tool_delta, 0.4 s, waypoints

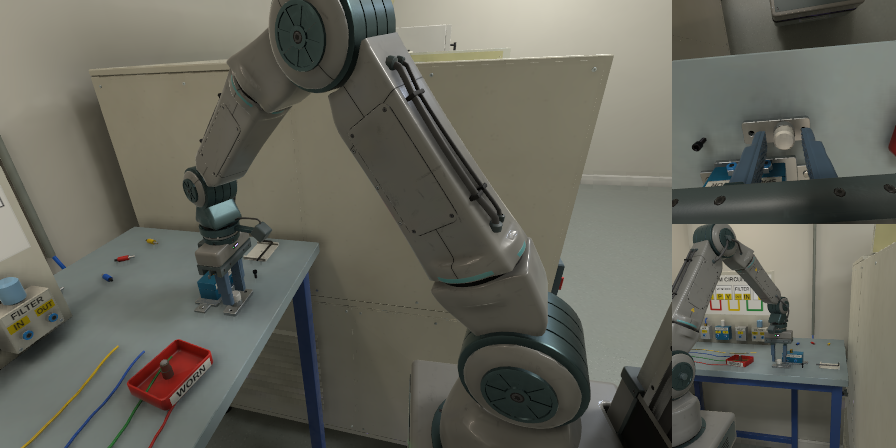R -222 416 568, 0 100 0, -25 0 -97, 36. Base. Camera 453, -2 44 90, 100 5 0

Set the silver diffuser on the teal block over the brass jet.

R500500508 B500500500
